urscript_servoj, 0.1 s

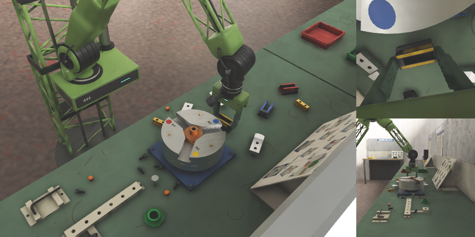R joints -14 30 111 0 40 97, 751 173 56, 0 0 -100, -99 -11 0, 69. Torso joints 567. Base. Camera 1188 -467 838, -50 48 -72, 67 74 2
servoj([-0.2446, 0.5211, 1.9287, 0.0031, 0.6942, 1.6988])
rq_move(86)
set_torso([0.567])
set_base([0.000, 0.000, 0.0000])

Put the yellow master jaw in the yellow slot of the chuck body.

servoj([-0.2446, 0.5004, 1.9141, 0.0030, 0.7282, 1.6989])
rq_move(111)
